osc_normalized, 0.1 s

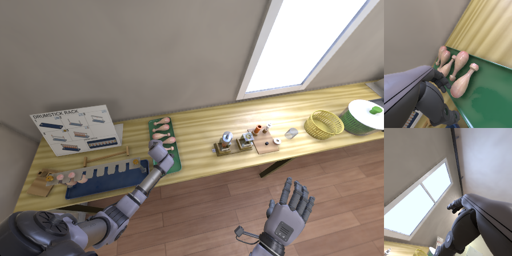R 447 -165 414, 89 -5 -45, 45 1 89, 96, tips 15 -12 123, 26 105 124, 5 106 125, -16 106 122, -40 102 103. L 401 422 84, -26 20 -95, -79 -61 9, 52, tips 15 -13 125, 24 -80 125, 5 -80 126, -11 -40 66, -27 -38 59. Base. Camera 218 38 938, 45 30 -84, 55 -83 0

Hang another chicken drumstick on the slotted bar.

[0.000, 0.000, 0.000, 0.000, 0.000, 0.000, -1.00, 0.000, 0.000, 0.000, 0.000, 0.000, 0.000, 0.000, 0.000, 0.000, 0.000, 0.000, 0.000, 0.000, 0.000, 0.000, 0.049, 0.021, 0.003, -0.041, -0.079, 0.065, -0.09, 0.000, 0.000, 0.000, 0.000, 0.000, 0.000, 0.000, 0.000, 0.000, 0.000, 0.000, 0.000, 0.000, 0.000, 0.000, 0.000, 0.000, 0.000]
